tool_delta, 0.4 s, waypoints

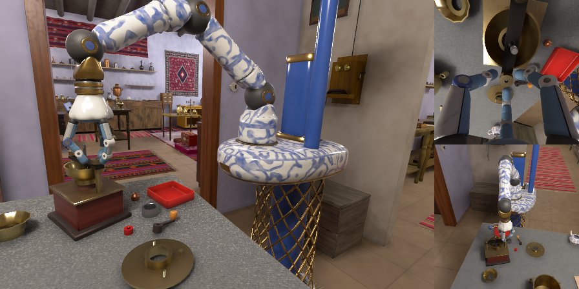R -291 162 545, 2 100 0, 85 -1 53, 35, tips 0 -26 147, 22 12 146, -22 13 147. Base. Camera 1140, 1 22 98, 100 -4 0

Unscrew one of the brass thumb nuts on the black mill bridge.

R501500501500500582501t500500500i501501500m500500500 B500500500
